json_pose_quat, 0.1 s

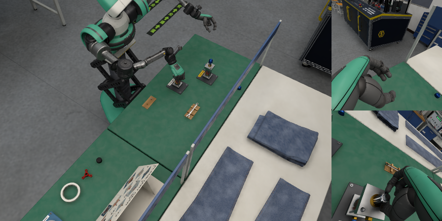R 522 39 126, 0 0 -100, 98 -20 0, 0, tips 18 36 106, 19 55 107, 7 45 63, -10 43 56, -22 41 51. L 525 453 270, 70 -26 -67, -34 -94 1, 30, tips 15 -24 124, 24 -69 125, 6 -70 125, -10 -40 66, -21 -40 59. Base. Camera 1119 -1020 1574, -30 46 -84, 82 57 2
{"right": {"position": [0.522, 0.039, 0.126], "rotation": [0.001, -0.773, -0.634, 0.002], "gripper": 0.000, "thumb": [0.018, 0.036, 0.106], "index": [0.019, 0.055, 0.107], "middle": [0.007, 0.045, 0.063], "ring": [-0.010, 0.043, 0.056], "little": [-0.022, 0.041, 0.051]}, "left": {"position": [0.525, 0.453, 0.270], "rotation": [0.074, 0.900, -0.158, 0.400], "gripper": 0.030, "thumb": [0.015, -0.024, 0.124], "index": [0.024, -0.069, 0.125], "middle": [0.006, -0.070, 0.125], "ring": [-0.010, -0.040, 0.066], "little": [-0.021, -0.040, 0.059]}, "base": [0.000, 0.000, 0.000]}

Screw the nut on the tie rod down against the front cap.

{"right": {"position": [0.522, 0.038, 0.125], "rotation": [0.002, -0.772, -0.635, 0.003], "thumb": [0.019, 0.042, 0.102], "index": [0.020, 0.049, 0.104], "ring": [-0.010, 0.042, 0.056], "little": [-0.021, 0.041, 0.051]}, "left": {"thumb": [0.014, -0.025, 0.124]}}
